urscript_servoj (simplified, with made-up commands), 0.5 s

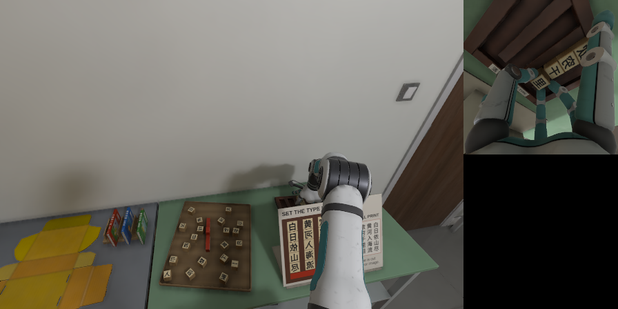R joints 30 59 70 0 51 68, 638 -326 53, 0 0 -100, -13 -99 0, 27, tips 0 -21 147, 105 -34 137, 13 18 147, -12 18 147, -102 -34 138. Torso joints 693. Base. Camera 29 167 876, 80 -16 -58, -20 -98 0
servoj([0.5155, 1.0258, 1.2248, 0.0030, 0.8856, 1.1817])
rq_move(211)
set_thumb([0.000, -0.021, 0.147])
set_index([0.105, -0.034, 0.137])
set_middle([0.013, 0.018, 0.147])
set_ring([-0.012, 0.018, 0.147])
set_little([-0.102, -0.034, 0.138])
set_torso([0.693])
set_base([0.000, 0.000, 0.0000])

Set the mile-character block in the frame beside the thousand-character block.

servoj([0.5125, 1.0509, 1.1990, 0.0030, 0.8863, 1.1849])
rq_move(235)
set_thumb([0.000, -0.018, 0.146])
set_index([0.107, -0.034, 0.135])
set_middle([0.013, 0.016, 0.145])
set_ring([-0.011, 0.015, 0.145])
